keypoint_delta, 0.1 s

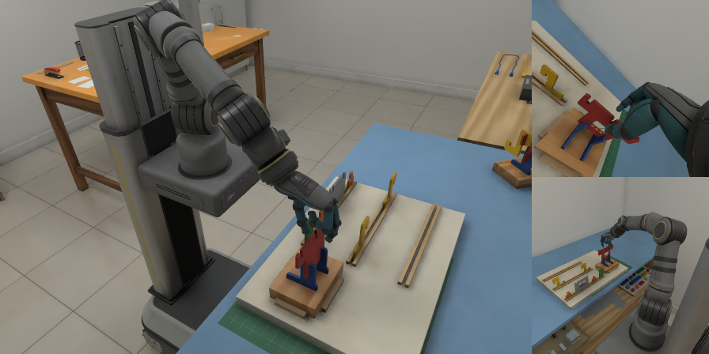R 62 427 459, 7 100 -4, 82 -8 -57, 18, tips 13 18 104, 12 60 105, 6 36 59. Base. Camera 586, -3 56 83, 100 5 0

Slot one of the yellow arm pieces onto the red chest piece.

R523473518501500500494501506t500502500i500499500m500500502 B500500500
